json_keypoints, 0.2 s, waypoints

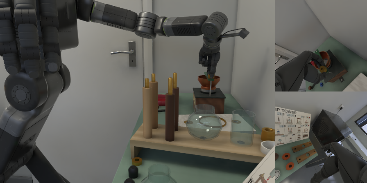R 289 -501 348, 0 0 -100, 50 -87 0, 96, tips 15 -12 123, 21 106 124, 4 106 125, -13 107 122, -28 104 102. L 588 218 186, -4 4 -100, -8 -100 -4, 19, tips 15 -29 124, 24 -63 125, 6 -63 125, -10 -40 66, -21 -39 60. Base. Camera 440 -759 377, -15 95 -26, 99 15 -3
{"right": {"points": [288.9, -501.3, 468.0, 259.4, -450.7, 348.2, 317.6, -551.1, 347.8], "thumb": [15.0, -12.0, 123.1], "index": [21.1, 105.6, 124.2], "middle": [4.0, 106.3, 125.3], "ring": [-12.5, 106.7, 121.6], "little": [-28.1, 104.4, 102.2]}, "left": {"points": [593.0, 212.8, 305.4, 586.8, 198.3, 184.8, 589.8, 236.8, 186.2], "thumb": [15.5, -29.3, 124.2], "index": [23.8, -62.8, 125.0], "middle": [6.5, -63.0, 125.0], "ring": [-9.8, -40.1, 65.8], "little": [-21.1, -38.9, 59.5]}, "base": [0.0, 0.0, 0.000]}

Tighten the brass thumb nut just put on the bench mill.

{"right": {"points": [288.9, -501.5, 467.8, 259.5, -451.0, 348.1, 317.6, -551.3, 347.6]}, "left": {"points": [591.1, 211.3, 305.0, 583.8, 208.1, 184.8, 592.7, 227.0, 185.6], "thumb": [17.5, -55.0, 114.2], "index": [21.8, -51.8, 121.3], "middle": [5.4, -51.6, 120.1], "ring": [-9.8, -40.1, 62.8], "little": [-21.1, -38.9, 57.6]}}
